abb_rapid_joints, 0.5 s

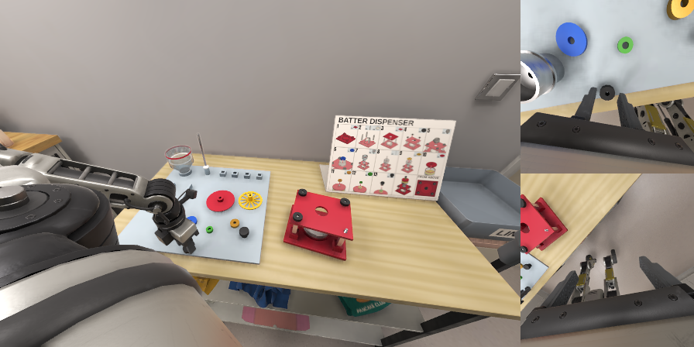R joints 117 48 -93 115 -66 98 -112, 365 -172 330, 0 0 -100, 0 -100 0, 110. L joints 73 110 -117 136 -119 57 41, 176 392 39, 1 0 -100, 13 -99 0, 38. Torso joints 462. Base. Head 39 39. Camera 107 54 526, 60 49 -63, 63 -78 0
T_ROB_R: MoveAbsJ [116.9,47.8,-93.1,114.8,-66.4,97.6,-112.0], vmax, fine, tool0;
T_ROB_R: g_MoveTo 110.0;
T_ROB_L: MoveAbsJ [73.0,109.8,-116.5,135.8,-119.4,56.9,41.0], vmax, fine, tool0;
T_ROB_L: g_MoveTo 38.2;
Set_torso [462.1];
Set_base [0.0,0.0,0.0];
Set_head [38.8,39.1];

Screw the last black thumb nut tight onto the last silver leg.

T_ROB_L: MoveAbsJ [72.2,107.1,-119.0,133.8,-122.0,54.2,43.3], vmax, fine, tool0;
